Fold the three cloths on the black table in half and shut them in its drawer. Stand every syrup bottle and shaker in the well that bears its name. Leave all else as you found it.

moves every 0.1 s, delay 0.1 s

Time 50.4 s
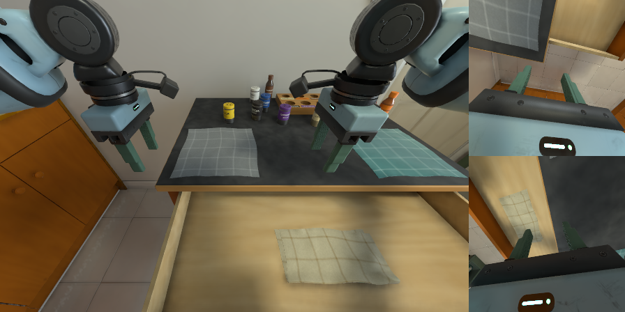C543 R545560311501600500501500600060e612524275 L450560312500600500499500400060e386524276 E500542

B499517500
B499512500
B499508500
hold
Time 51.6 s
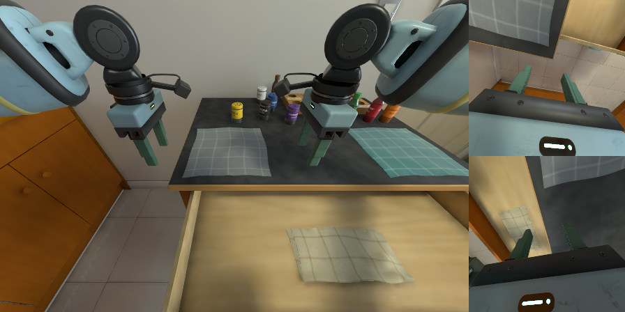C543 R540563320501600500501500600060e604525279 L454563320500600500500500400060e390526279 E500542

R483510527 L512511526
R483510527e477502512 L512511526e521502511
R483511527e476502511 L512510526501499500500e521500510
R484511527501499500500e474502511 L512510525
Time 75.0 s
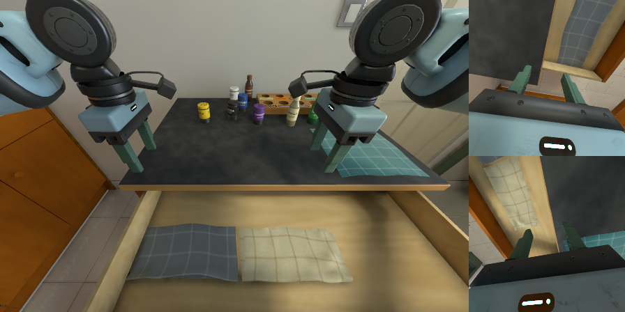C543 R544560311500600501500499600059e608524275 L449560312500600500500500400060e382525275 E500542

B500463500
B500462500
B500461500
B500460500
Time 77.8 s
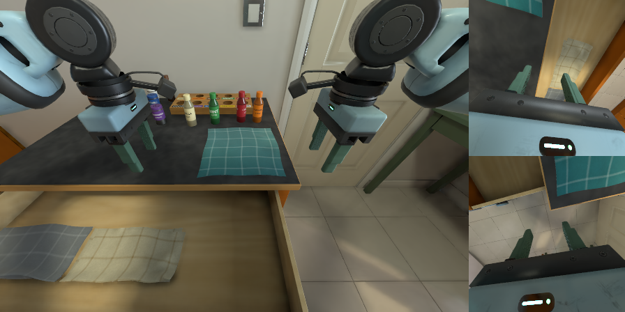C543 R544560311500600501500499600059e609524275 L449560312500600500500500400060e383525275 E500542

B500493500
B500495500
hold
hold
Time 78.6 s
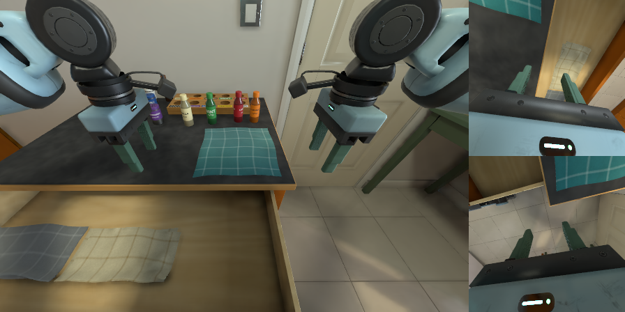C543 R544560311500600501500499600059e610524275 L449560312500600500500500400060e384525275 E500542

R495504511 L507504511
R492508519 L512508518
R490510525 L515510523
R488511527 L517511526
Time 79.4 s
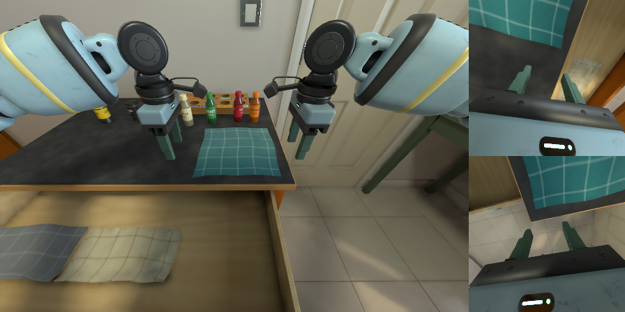C543 R537567329500600500499500600059e599528283 L460567329500600499500499400060e398528285 E500542

R489510526 L517510526
R488511526 L517511526
R488511527 L517511526501499500500
R489512526 L517512525
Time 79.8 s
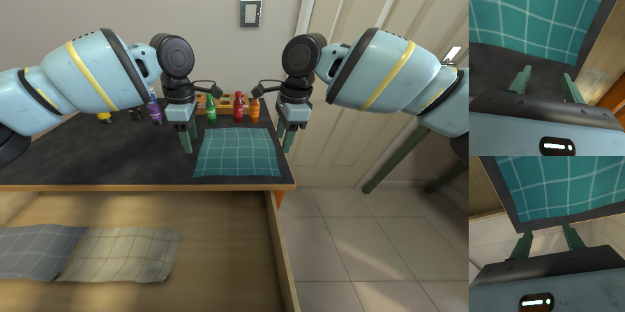C543 R532572340500600500500500600059e589529288 L468572340500600499501499400060e409529290 E500542

R490514524500499500500 L515514523
R493519520 L510518519
R495522516 L506522516
R498520511 L503521510
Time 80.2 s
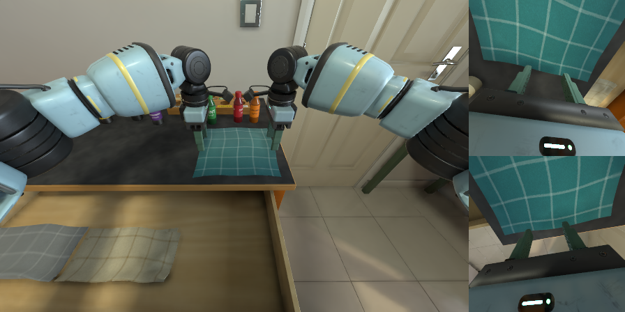C543 R528579350500600499499501600059e578533291 L473579349500600499501500400060e421533293 E500542

R499515506 L502515506
R500508502 L500507503
L500502501
hold
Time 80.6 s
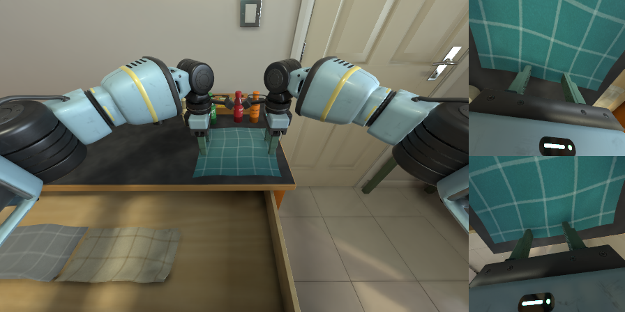C543 R528584352500600499499501600059e576536292 L474584352500600500501500400060e424536294 E500542

hold
R500501500 L500502499
R500505500 L500506499
R500507500 L500507500
R500506500 L500506500
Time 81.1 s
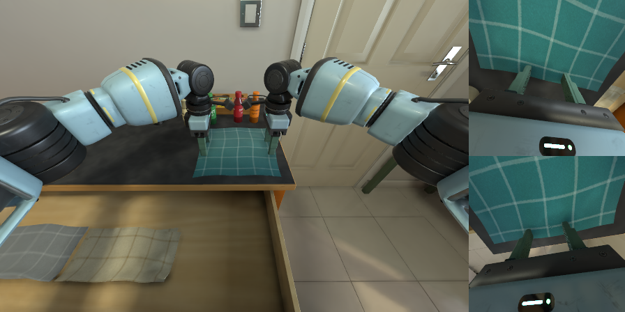C543 R528585352500600500499500600059e576537292 L474585352500600500501500400060e423537294 E500542

R500505500
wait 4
R500504500 L500504500
hold
hold
R500504500500500500493 L500504500499500500492
hold
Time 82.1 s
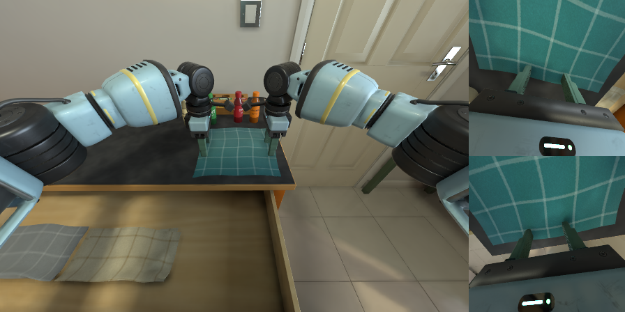C543 R528586352500600500499500600059e576537293 L474586352500600500501500400060e423537294 E500542

hold
L500504500
R500503501499500500494 L500504500500500500494
R500504501
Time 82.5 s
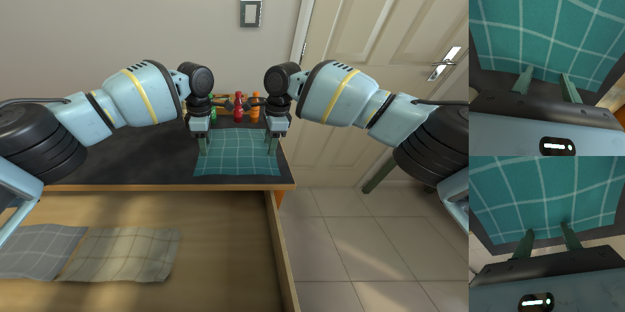C543 R528586352500600500499500600053e576537293 L474586352500600500501500400053e423537294 E500542

hold
hold
R500504500500500500494 L500505500499500500493
hold
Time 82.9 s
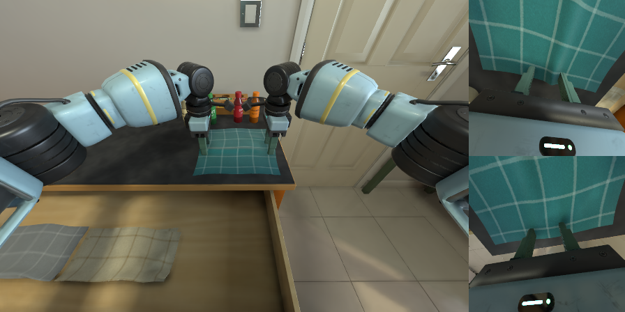C543 R528586353500600500499500600042e576537293 L474586352500600500501500400041e423537294 E500542

hold
L500504500
R500504501499500500493 L500504500500500501494
hold
hold
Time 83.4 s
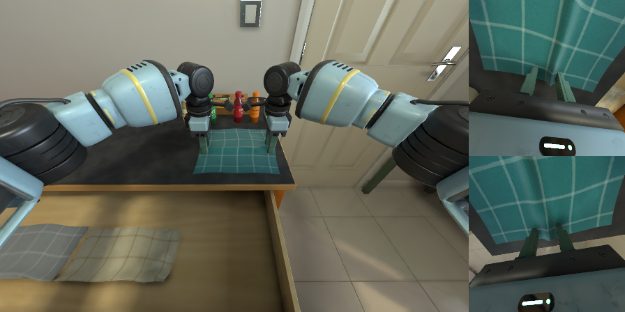C543 R528586353500600500498500600035e576537293 L474586352500600501501501400035e423537294 E500542

R500504500 L500505500499500500500
R500504500500500500494 L500505500499500500493
L500504500
hold
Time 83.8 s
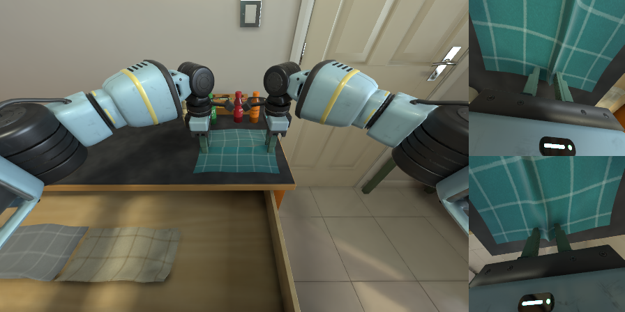C543 R528586352500600501498499600029e576537293 L474586352500600500502500400029e423537294 E500542

hold
R500504500499500500494 L500505500500500500494
hold
L499504500
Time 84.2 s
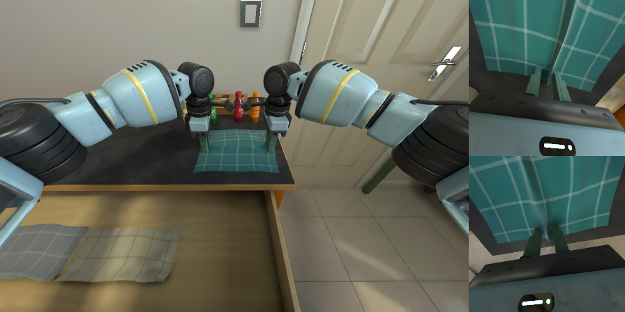C543 R528586352500600500498500600024e576537293 L474586352500600501501501400023e423538294 E500542

hold
R500505500500500500493 L500504501499500500493
hold
R500504500
L499505500
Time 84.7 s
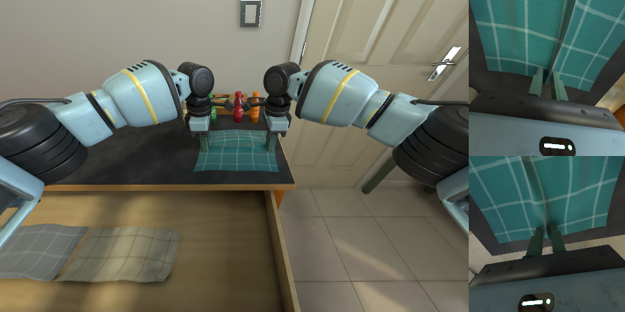C543 R528586352500600501498499600017e576538293 L474586352500600500502500400017e423538294 E500542

R500504501499500500494 L499505500500500500494
L500504500
hold
R500505500
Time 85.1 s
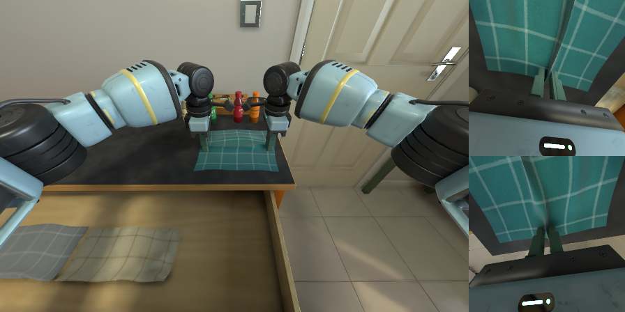C543 R528586353500600500498500600011e576538293 L474586352500600500502500400012e423538294 E500542

R500505500500500500496 L499505501499500500496
R500504501
R500504501 L499504502500500501500
hold
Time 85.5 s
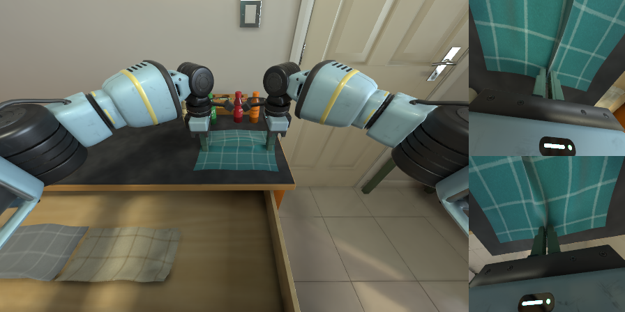C543 R528586353500600500498500600005e576538293 L474586352501600500501500400007e423538294 E500542

R500505501500501501495
L499505502
R500504501499500500500
hold
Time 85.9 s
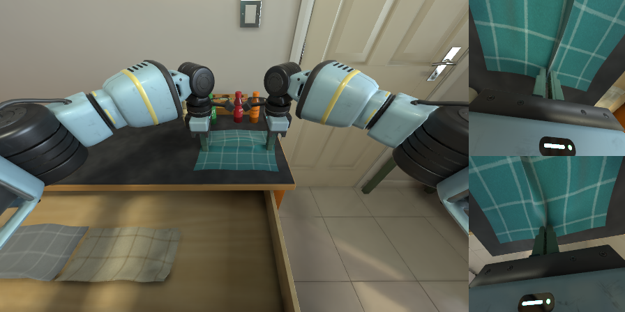C543 R528586353500600501499499600002e576538293 L474586352500600500501500400007e423538294 E500542

L499504502
R500505501
hold
hold
R500504501 L499505502
hold
hold
R500505501
L499504502
hold
L499505502
R500504501
hold
L499504502
R500505501
hold
L499505502
R500504501
hold
hold
R500505501 L499504502
hold
hold
L499505502
R500504501
hold
L499504502
R500505501
hold
L499505502
R500504501
hold
R500505501
L499504502
hold
hold
R500504501 L499505502
hold
hold
hold
R500505501 L499504502
hold
hold
L499505502
R500504501
hold
R500505501
hold
L499504502
R500504501
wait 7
L500501501500500500500
hold
L500501501500500500495
hold
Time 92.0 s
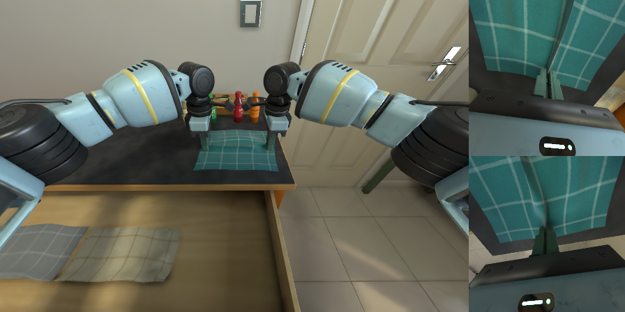C543 R528586352500600500499500600002e576538293 L474586351500600500501500400005e423538294 E500542

hold
hold
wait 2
L500501501500500500510
L500501501500500500509
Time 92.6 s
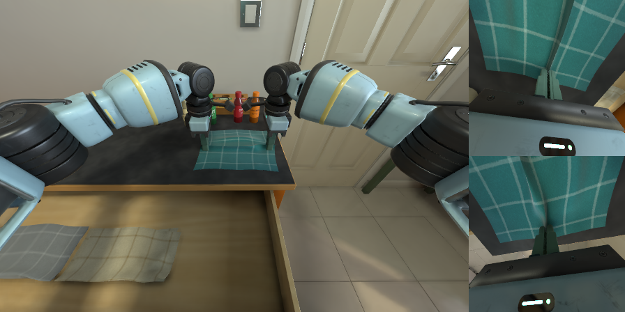C543 R528586352500600500499500600002e576538293 L474586351500600500501500400002e423538294 E500542

hold
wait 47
L500501500500500500494
L500501500500500500494
L500501501500500500495
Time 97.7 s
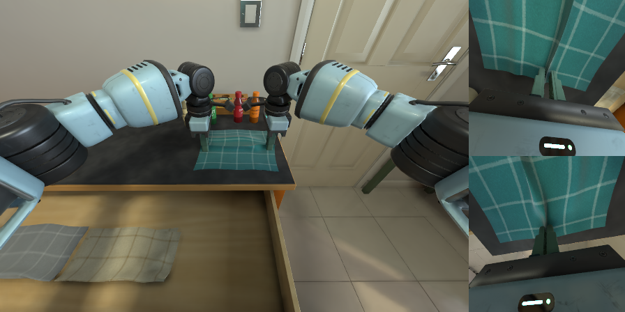C543 R528586352500600500499500600002e576538293 L474586351500600500501500400003e423538294 E500542

hold
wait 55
L499502501500500500522
L499503502500500500537
L499502503
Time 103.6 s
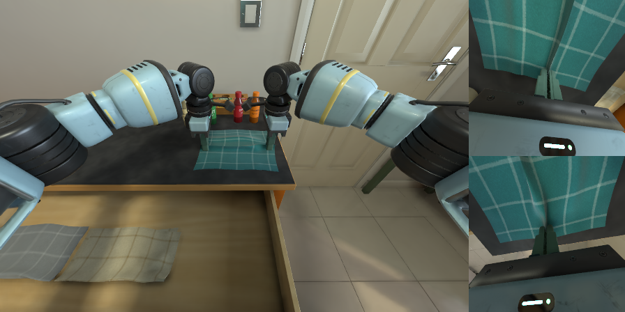C543 R528586352500600500499500600002e576538293 L474586352500600500501500400009e423538294 E500542

L500501503500500500534
L500500504
L500498504500500500516
L500498504
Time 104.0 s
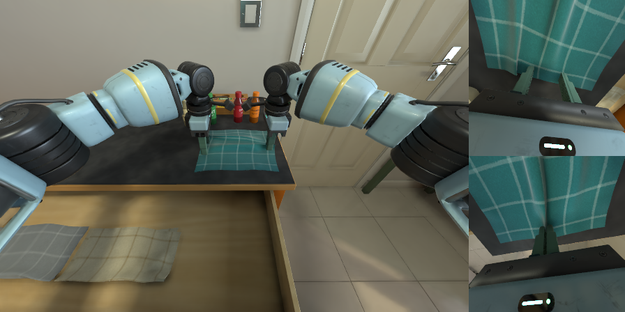C543 R528586352500600500499500600002e576538293 L474585353500600500501500400057e424538294 E500542

L500498504500500500504
L500498503
hold
L500500501
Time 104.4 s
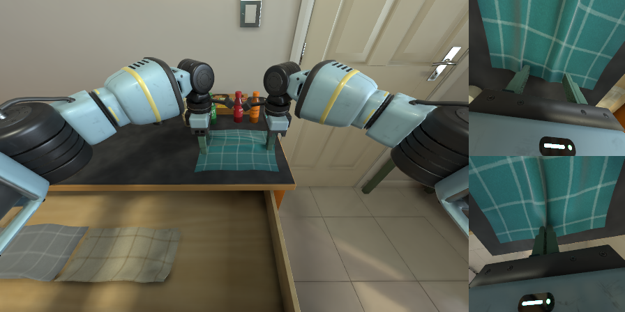C543 R528586352500600500499500600002e576538293 L474584354500600500501500400065e425537294 E500542

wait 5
L500501501
hold
hold
hold
L501500502500500500496
L501499503500500500492
L500499503
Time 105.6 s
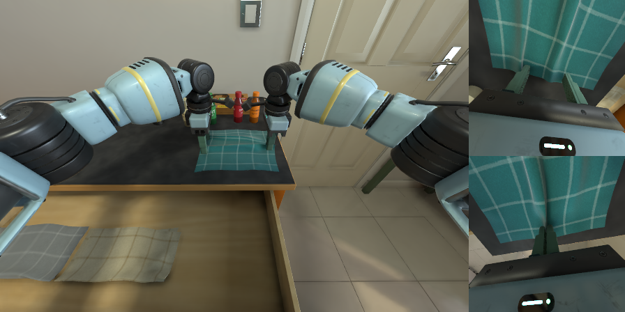C543 R528586352500600500499500600002e576538293 L474584354500600500501500400062e426537294 E500542

L500499503500500500496
L500499503
L501499503
hold
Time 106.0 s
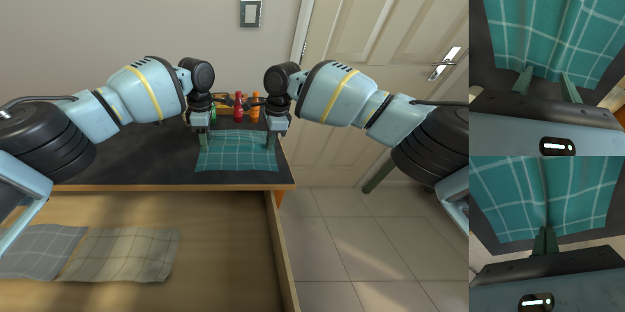C543 R528586352500600500499500600002e576538293 L474584355500600500501500400053e427537295 E500542

hold
hold
L499503501
L499508501
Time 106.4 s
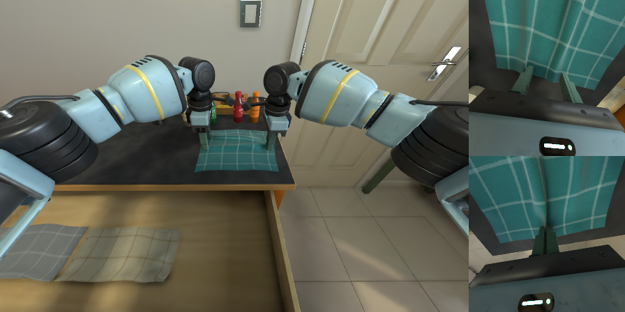C543 R528586352500600500499500600002e576538293 L474584356500600500501500400053e428537295 E500542

L500510500
L500507500
L500506500
L500505500499500500500
